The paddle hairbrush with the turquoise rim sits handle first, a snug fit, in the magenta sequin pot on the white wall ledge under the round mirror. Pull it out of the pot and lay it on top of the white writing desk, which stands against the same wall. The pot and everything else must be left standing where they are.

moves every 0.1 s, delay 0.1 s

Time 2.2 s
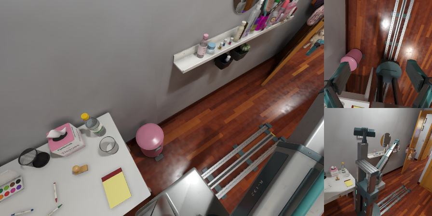C560 R649592353502600509570505429096e634546331 E556560

hold
E498490
E493468
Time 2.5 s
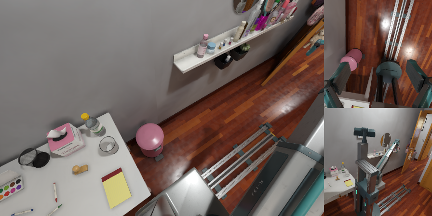C560 R649592353502600509570505429096e634546331 E556560

E487443
E484432
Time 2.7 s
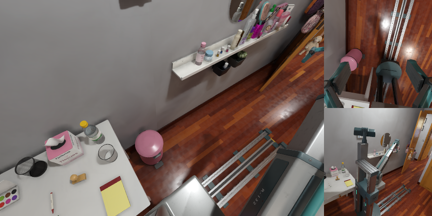C553 R646594355501600509571505430096e632548332 E555553

E487443
hold
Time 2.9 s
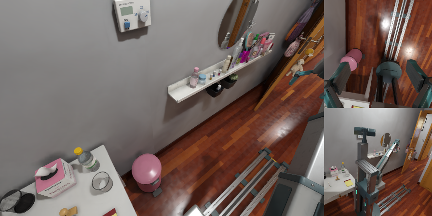C547 R642596358501600509573505432096e629550334 E553547

hold
hold
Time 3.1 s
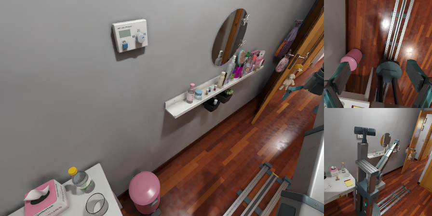C542 R640597359501600509575505434096e627552336 E552542

hold
hold
hold
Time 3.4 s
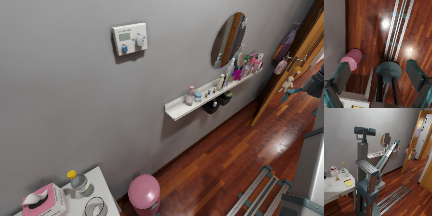C542 R640598359501600509575505434096e627552336 E552542

hold
B502500500
B506500500
B513500500
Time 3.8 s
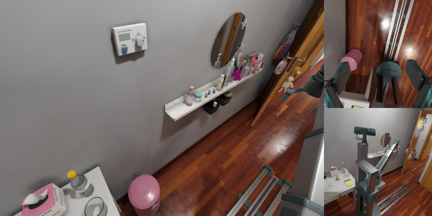C542 R640597360501600509575505434096e627552336 E552542

B521499500
B528499500
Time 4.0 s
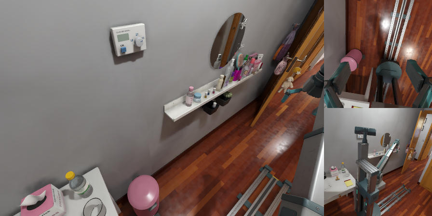C542 R640597359501600509575505434096e629552337 E552542

B534500500
B540499500
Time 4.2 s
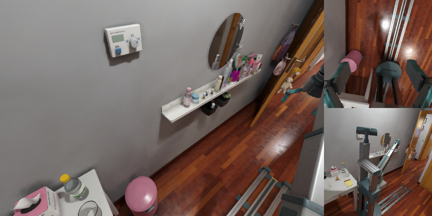C542 R640597360501600509575505434096e628552337 E552542

B546499500
B551499500
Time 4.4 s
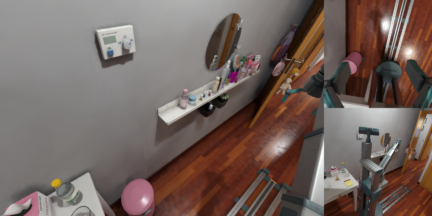C542 R640597359501600509575505434096e629552338 E552542

B556499501
B560499501
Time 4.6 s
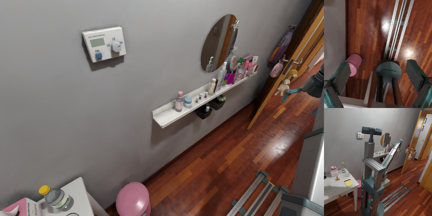C542 R640597359501600509575505434096e630552338 E552542

B563498500
B566499500
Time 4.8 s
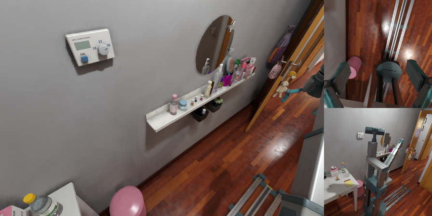C542 R640597359501600509575505434096e627552336 E552542

B569499500
B570498500
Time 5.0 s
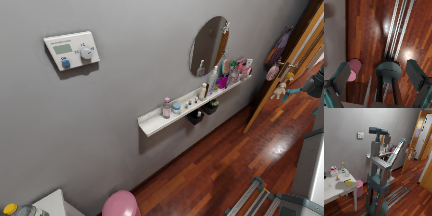C542 R640597360501600509575505434096e627552336 E552542

B571498500
B571499501
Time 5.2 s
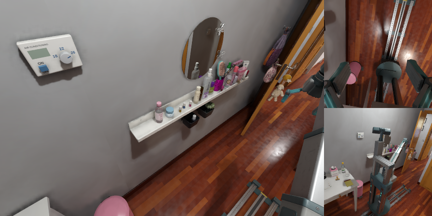C542 R640598359501600509575505434096e627552336 E552542

B571499501
B569498500
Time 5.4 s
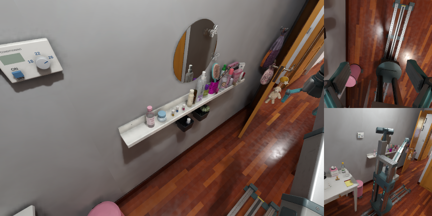C542 R640598359501600509575505434096e630552338 E552542

B567498500
B565499500
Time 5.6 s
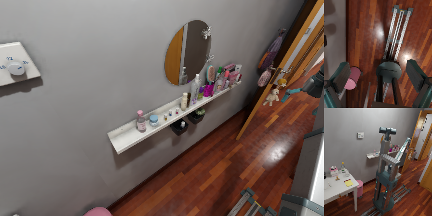C542 R640598360501600509575505434096e630552338 E552542

B562499500
B557498500
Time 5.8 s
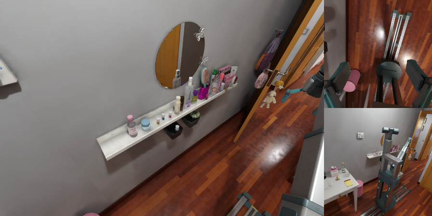C542 R640598359501600509575505434096e630552337 E552542

B553499501
B548499501
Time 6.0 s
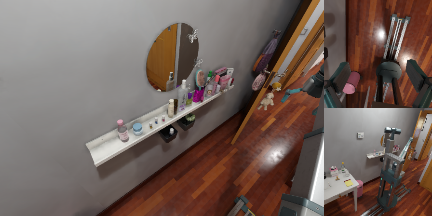C542 R640598359501600509575505434096e627552336 E552542

B542499500
B536499500
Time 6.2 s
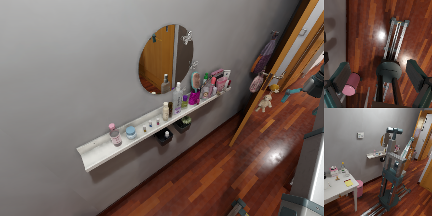C542 R640598359501600509575505434096e628552337 E552542

B530499500
B524500500
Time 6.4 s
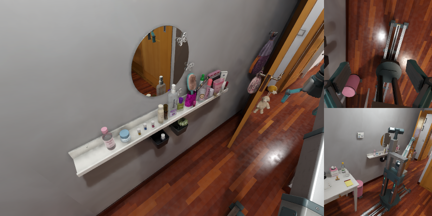C542 R640598359501600509575505434096e627552336 E552542

B517499500
B510499500
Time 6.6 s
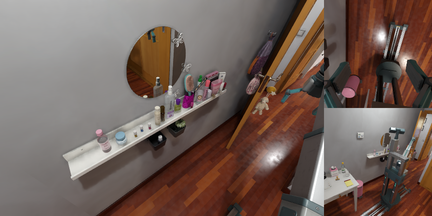C542 R640598359501600509575505434096e627552336 E552542

hold
hold
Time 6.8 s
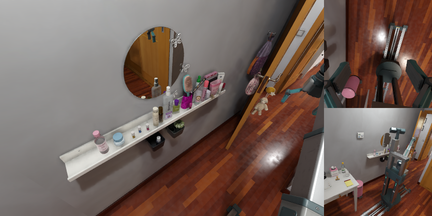C542 R640598360501600509575505434096e627552336 E552542

hold
hold
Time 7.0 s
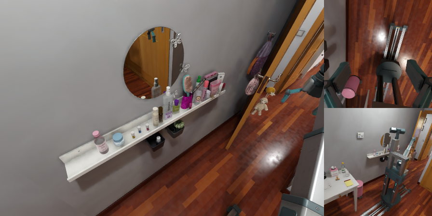C542 R640597359501600509575505434096e627552336 E552542

hold
hold
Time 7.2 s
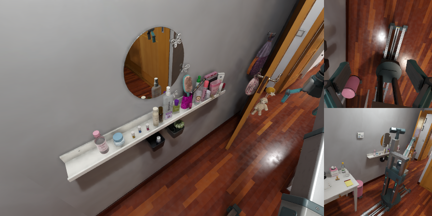C542 R640598359501600509575505434096e627552336 E552542

hold
R496503507502503501500
R491506514503507502500
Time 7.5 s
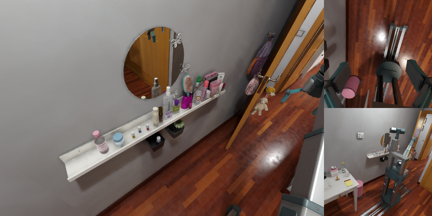C542 R640597359501600509575505434096e627552336 E552542

R485510522505511503500
R481513527506513504500
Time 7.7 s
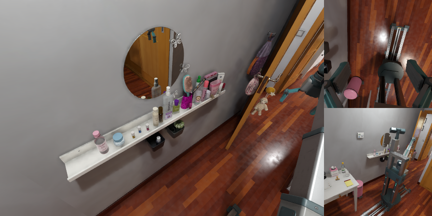C542 R638599362500599511571508430096e625554338 E552542

R477515530507516506500
R475516532508518507500
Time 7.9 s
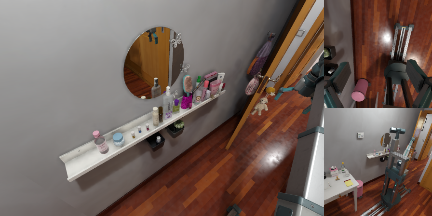C542 R636600366499599514566511426096e624555339 E552542

R474516532508519508500
R473515531508518509500
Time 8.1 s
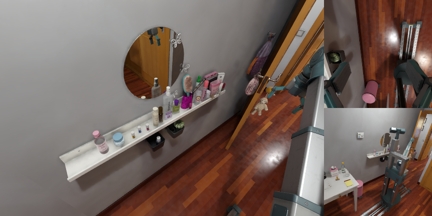C542 R630604373496598520555519418096e620559343 E552542

R473514529507518510500
R473514527507518511500
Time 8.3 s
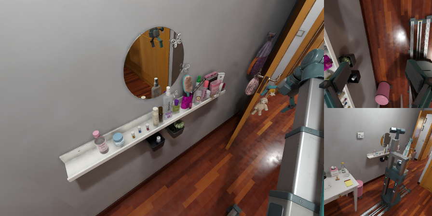C542 R627606377495597524547524415096e618561344 E552542

R472513526506518511500
R471513525506518512500
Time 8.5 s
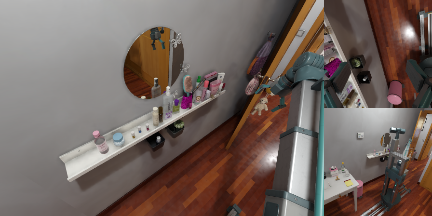C542 R622609383491595529535530411096e616564346 E552542

R471512524505518512500
R470512523504518513500
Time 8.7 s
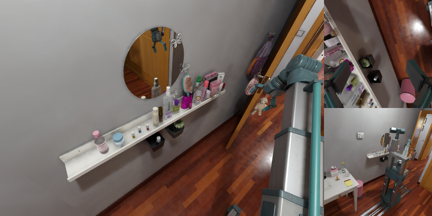C542 R617611387488594533523535409096e613567347 E552542

R470511522504517513500
R470511522504517514500
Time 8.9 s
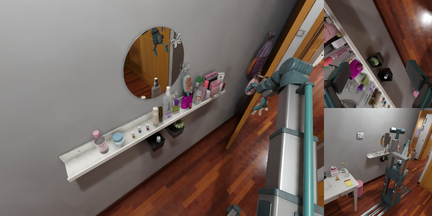C542 R611613391485592537509539408096e610570349 E552542

R469510521503517514500
R469509521502516515500
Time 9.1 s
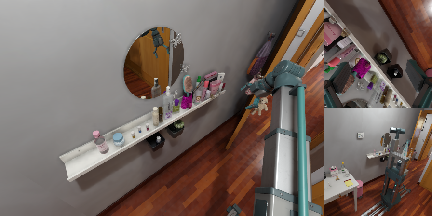C542 R605616396481589542493542409096e605574351 E552542

R467509521502516515500
R467509521502516515500
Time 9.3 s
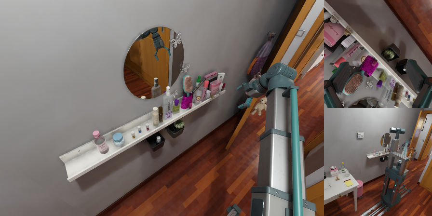C542 R600617399478587545483542411096e603576352 E552542

R466509521501516515500
R466508521500515516500
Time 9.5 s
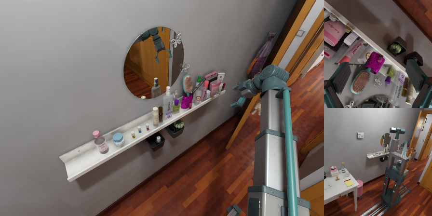C542 R593619404474583549467540414096e598580354 E552542

R465507522500515516500
R464507522500515516500
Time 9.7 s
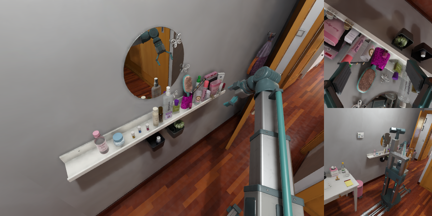C542 R587620408471581551455536418096e594582357 E552542

R463507522499514517500
R463507522499514517500
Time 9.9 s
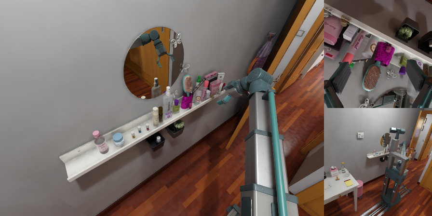C542 R580622412468578554445531423096e590585359 E552542

R462507524498514517500
R462507524498514517500
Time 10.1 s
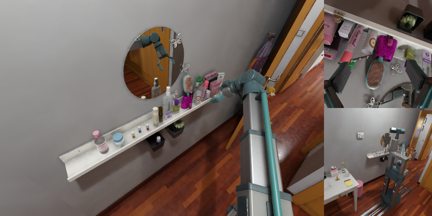C542 R574623416465575556435524428096e586587361 E552542

R463506523497512516500
R466505521498511515500
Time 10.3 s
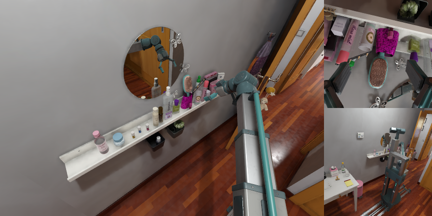C542 R567624420462572558427516433096e581590364 E552542

R471504518498509512500
R477503515498507510500
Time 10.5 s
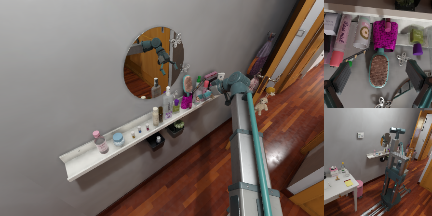C542 R561625424460569560422508438096e578592367 E552542

R486502509
hold
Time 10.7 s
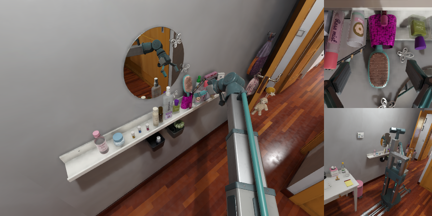C542 R557626427458567561419502441096e575593369 E552542

R499500501
hold
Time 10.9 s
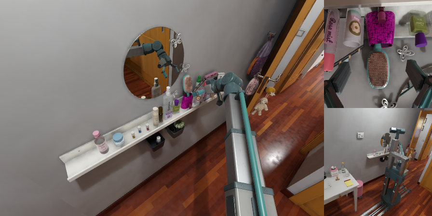C542 R556626427458567561419501442096e575593369 E552542

hold
R495498508
R490496516
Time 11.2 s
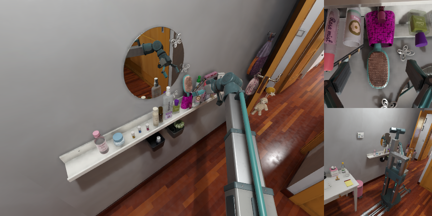C542 R556626428458567561419501442096e575593369 E552542

R484496524
R480497528
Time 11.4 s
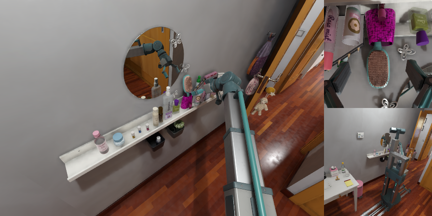C542 R554625431458567561419501442096e573592373 E552542

R479500530
R478503530
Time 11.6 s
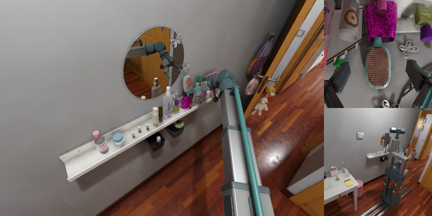C542 R551625435458567561419502442096e571592376 E552542

R480505528
R484505524
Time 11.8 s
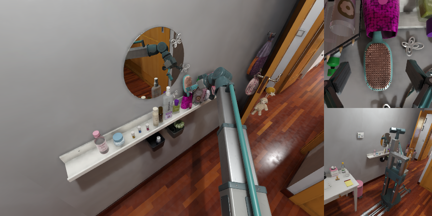C542 R547625440458567561419501442096e568592381 E552542

R487504518
R490503513
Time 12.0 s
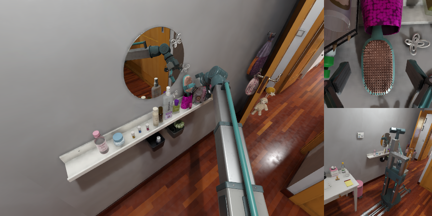C542 R544626446458567561419501442096e564593387 E552542

R494502508
hold
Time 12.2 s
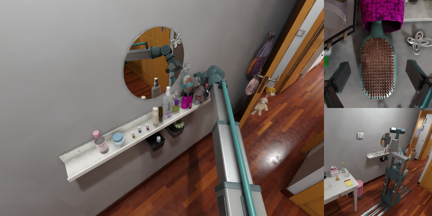C542 R542627448458567561419501442096e563593389 E552542

hold
R500500500500500501462
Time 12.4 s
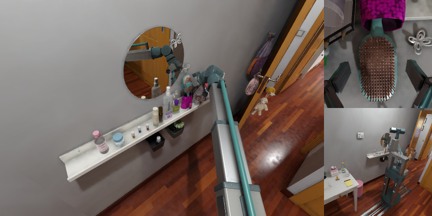C542 R542627448458567561419501442096e563593389 E552542

hold
hold
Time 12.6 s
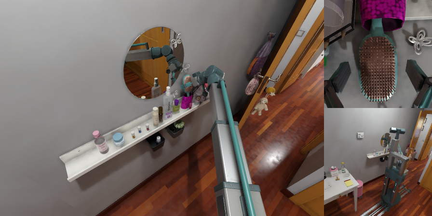C542 R541627448457567561419501442096e563593389 E552542

hold
hold
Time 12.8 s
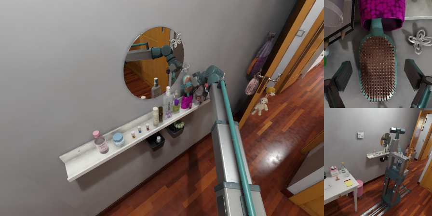C542 R541627448457567561419501442086e563593389 E552542

hold
hold
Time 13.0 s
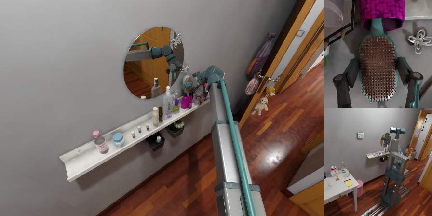C542 R541627448457567561419501442068e563593389 E552542

hold
hold
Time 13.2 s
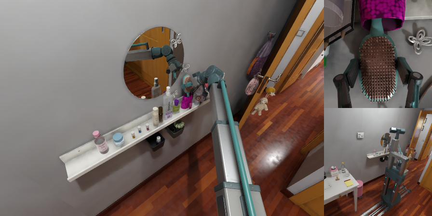C542 R542627448457567561419501442068e563593389 E552542

hold
R501497499502500500500
